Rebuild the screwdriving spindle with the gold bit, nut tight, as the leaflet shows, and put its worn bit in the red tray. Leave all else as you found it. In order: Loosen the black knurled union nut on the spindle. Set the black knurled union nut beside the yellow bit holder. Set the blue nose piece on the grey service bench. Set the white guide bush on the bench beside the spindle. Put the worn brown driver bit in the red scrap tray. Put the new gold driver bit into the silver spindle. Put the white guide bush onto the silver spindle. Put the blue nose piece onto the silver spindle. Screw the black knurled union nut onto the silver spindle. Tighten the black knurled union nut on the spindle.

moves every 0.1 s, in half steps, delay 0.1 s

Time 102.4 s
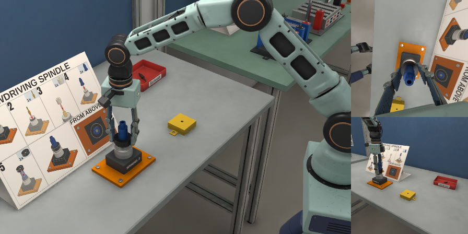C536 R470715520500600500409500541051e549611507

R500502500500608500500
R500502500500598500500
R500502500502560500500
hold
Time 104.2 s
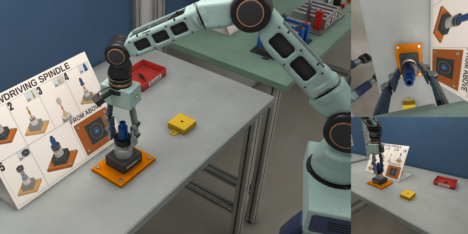C536 R470715520500600500403500526062e549611508

R500500502500390500500
R500500500500392500500
R500500498500390500500
R500500500500394500500e507514531
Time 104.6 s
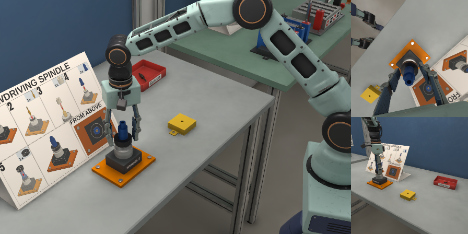C536 R470715520500600500416500445062e551613514

R500500500500392500500
R500500502500390500500
R500500500500392500500
R500500500500392500500e505520530
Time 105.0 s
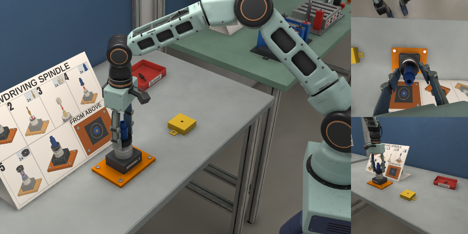C536 R470715520500600500485500401062e553616520

R500500500500394500500
R500500500500394500500
R500500500500392500500
R500502502500390500500
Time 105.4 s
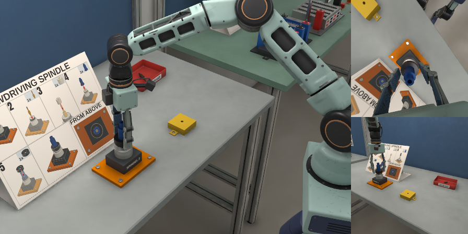C536 R470714520500600500562500422062e554620526

R500500500500390500500e505524528
R500500500500390500500
R500500500500394500500
R500500500500394500500
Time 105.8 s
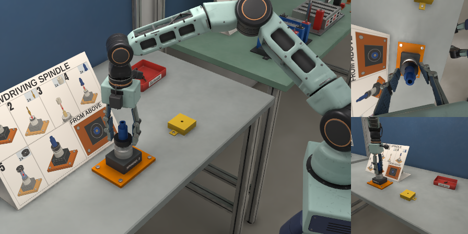C536 R470714520500600500600500494062e554625531

R500500500500392502500e505524521
R500502502500402502500
R500502500500438500500
hold
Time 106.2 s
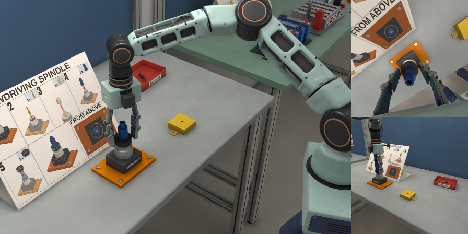C536 R470715521500600500577500564062e555629534

R500500498500498500500
hold
R500500500500500500460
R500500500500500500460
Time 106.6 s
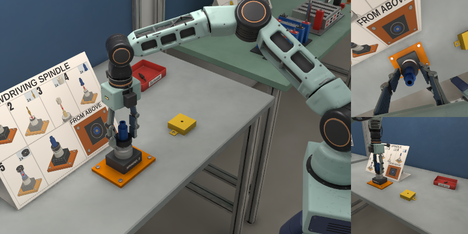C536 R470714520500600500575500566062e555629534

R500500500500500500460
R500500500500500500460
R500500500500500500490
R500500500500500500490
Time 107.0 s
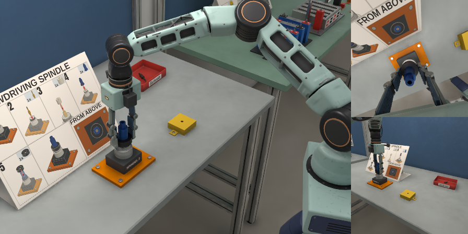C536 R470715520500600500575500566050e555629534

R500500500500508500490
R500500500500546500500
R500500500500584500500
R500500500500602500500e499482486
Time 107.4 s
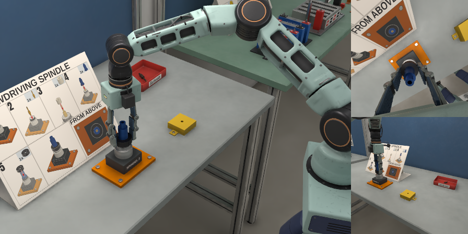C536 R470715520500600500592500538050e555627532

R500500500500608500500
R500500500500610498500
R500500500500608498500
R500500500500608498500e495482481
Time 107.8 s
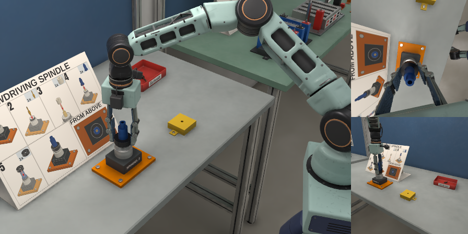C536 R470715520500600500590500457050e554622528

R500500500500608498500
R500500500500610498500
R498500500500608498500e492486477
R498500500500608498500
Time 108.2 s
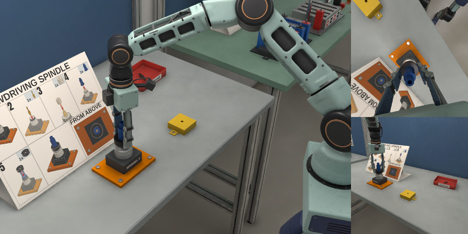C536 R470715520500600500529500404050e553618523

R498500500498608500500
R498500500498610500500
R498500500500610500500e495490479
R498500500500608500500
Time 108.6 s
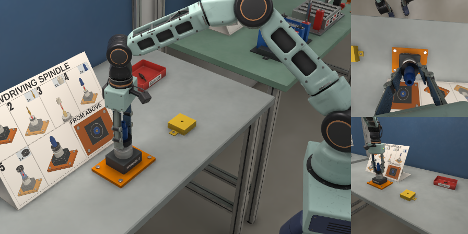C536 R470715520500600500448500414050e552615517

R498500500500608500500
R498500500500610500500
R498500500500608500500
R498500500502608500500e494492475
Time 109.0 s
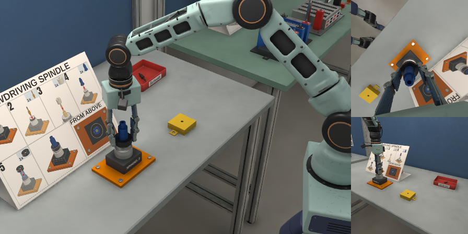C536 R470715520500600499402500481050e550612511

R498500500502608500500
R500500500500608500500
R500502500500606500500
R500502500500608500500
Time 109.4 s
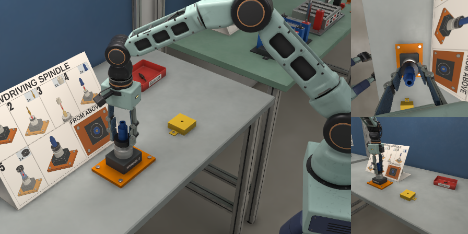C536 R470715520500600500419500559050e549610505

R500500500500598500500e491496478
R500500500500562498500
R500500500500522498500
hold
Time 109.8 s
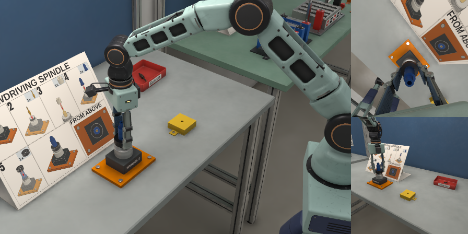C536 R470715520500600500456500590050e548610502

R500500500500500500500
hold
hold
R500500500500500500511
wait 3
